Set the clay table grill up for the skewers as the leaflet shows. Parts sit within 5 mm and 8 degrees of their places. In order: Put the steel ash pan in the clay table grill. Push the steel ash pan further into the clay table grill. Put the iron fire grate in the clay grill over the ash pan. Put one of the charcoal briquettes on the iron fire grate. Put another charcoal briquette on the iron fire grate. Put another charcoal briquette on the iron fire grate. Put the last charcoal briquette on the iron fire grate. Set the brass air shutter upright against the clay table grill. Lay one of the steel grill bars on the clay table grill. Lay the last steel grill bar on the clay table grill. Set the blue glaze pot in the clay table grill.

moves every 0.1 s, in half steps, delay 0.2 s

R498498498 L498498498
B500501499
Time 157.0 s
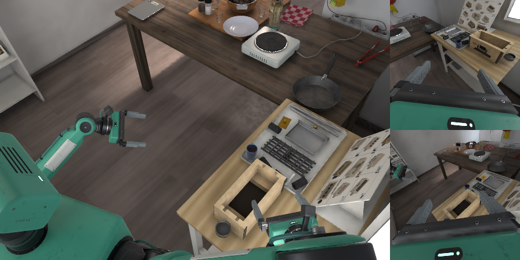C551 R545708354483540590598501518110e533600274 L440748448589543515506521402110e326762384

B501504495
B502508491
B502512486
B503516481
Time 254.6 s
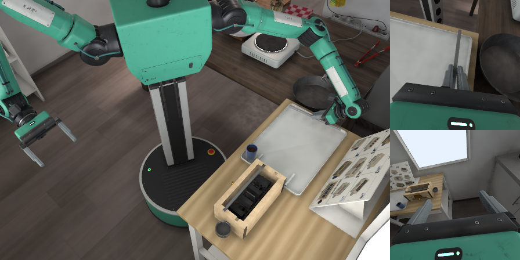C551 R384707397569540440434501425110e343600467 L619799502440569541557501582009e611716550

L434458413496466500500
L434462409494466500500
L434464411494466500500
L432466409494464500500
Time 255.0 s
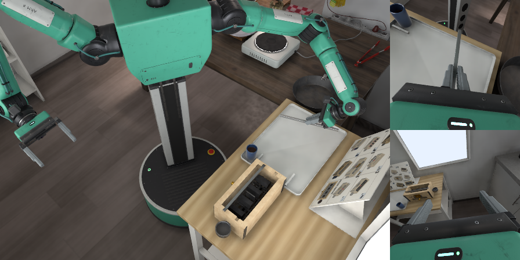C551 R384708397569540440434501425110e343600467 L606790484434571524536503593009e611716551

L432468409494464498500
L432468407494466498500
L434470407494466500500
L434474405492466500500
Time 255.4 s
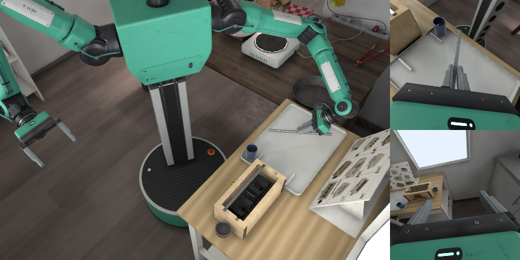C551 R384708397569540440434501425110e343600467 L592784466431572504512506599009e610719551

L436476407492466498500
L434474407494464498500
L434476407494464500500
L436478407494466500500
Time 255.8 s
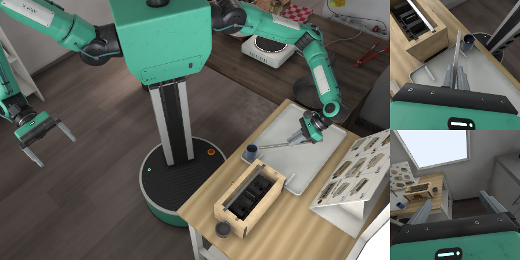C551 R384708397569540440434501425110e343600467 L578780446433573484487510599009e608726547

L436480407494466498500
L436480405492466498500
L436484405492466500500
L434488405492466500500
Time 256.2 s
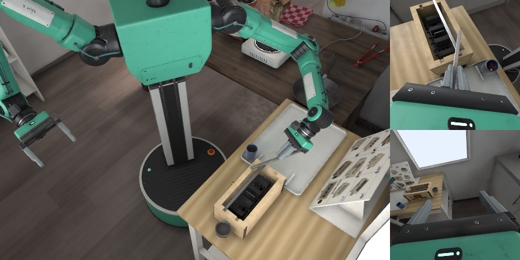C551 R384708397569540440434501425110e343600467 L564776427440573466464513592009e603735539

L436490407494466498500
L438494409494466498500
L440502411494466498500
L451514427492468498500
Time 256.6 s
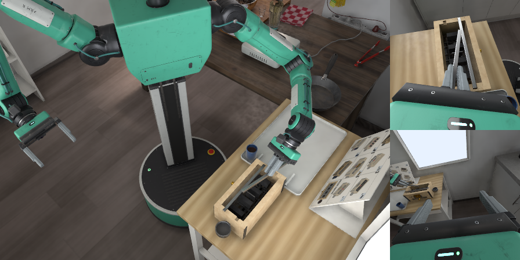C551 R384708397569540440434501425110e343600467 L551775408451572450443517580009e596746526

L467524451494472498500
L481522472496480500500
L492510488496490500500
hold
